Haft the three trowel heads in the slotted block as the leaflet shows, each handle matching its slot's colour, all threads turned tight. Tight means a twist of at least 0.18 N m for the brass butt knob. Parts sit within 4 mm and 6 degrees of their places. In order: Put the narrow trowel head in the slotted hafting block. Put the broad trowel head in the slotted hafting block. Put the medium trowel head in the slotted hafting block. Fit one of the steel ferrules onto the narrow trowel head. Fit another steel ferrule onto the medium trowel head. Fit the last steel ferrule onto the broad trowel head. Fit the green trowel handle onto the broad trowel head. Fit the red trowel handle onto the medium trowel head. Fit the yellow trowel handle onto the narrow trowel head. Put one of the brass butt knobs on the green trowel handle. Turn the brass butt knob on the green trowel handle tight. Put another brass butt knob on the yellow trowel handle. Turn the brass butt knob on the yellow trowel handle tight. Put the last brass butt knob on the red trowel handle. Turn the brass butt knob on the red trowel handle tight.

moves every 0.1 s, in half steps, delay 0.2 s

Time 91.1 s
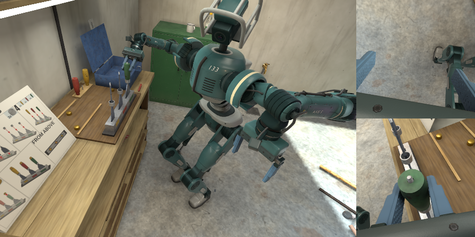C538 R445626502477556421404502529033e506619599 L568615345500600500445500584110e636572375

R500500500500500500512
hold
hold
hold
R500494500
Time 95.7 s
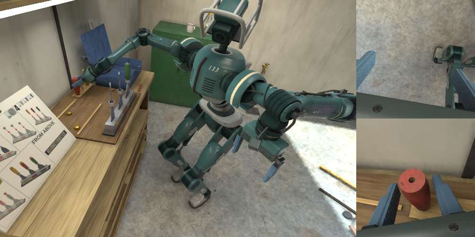C538 R369659505420557481477501597043e460598567 L568615345500600500445500584110e636572375

hold
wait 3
R500488500
R500474500
R502460501
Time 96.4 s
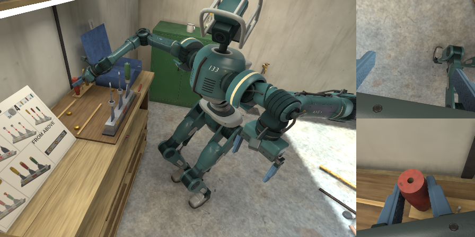C538 R369659505420557481477500597032e460598567 L568615345500600500445500584110e636572375

R503452499
R509456495
R519460491501504498500
R541454481500506500500e508482510
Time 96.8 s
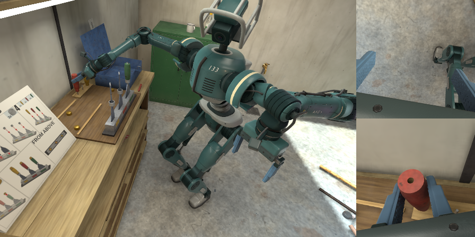C538 R369650505420557481477501597032e462595569 L568615345500600500445500584110e636572375

R559444472500508500500
R569436468500510500500
R575434465500512500500
R579430465500514500500
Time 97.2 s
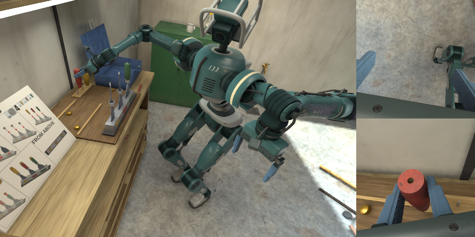C538 R377641502420557484481501598032e463593571 L568615345500600500445500584110e636572375

R580432463500514500500
R578432463500512500500e491466476
R578432463500512500500e489460471
R579430465500512500500e489456462
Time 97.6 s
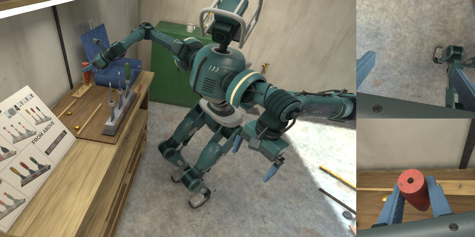C538 R395626493418557492491501600032e463587569 L568615345500600500445500584110e636572375

R580432463500512500500e487454455
R578432463500512500500e489450451
R578432463500512500500e490446443
R578432463498512499500e495444438
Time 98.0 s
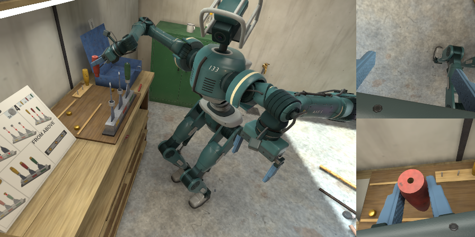C538 R410613487418557498498500600032e461581563 L568615345500600500445500584110e636572375

R578434463498514499500e501438435
R570444466500512500500e512432440
R559458472500510500500e522430451
R541478481e522446466
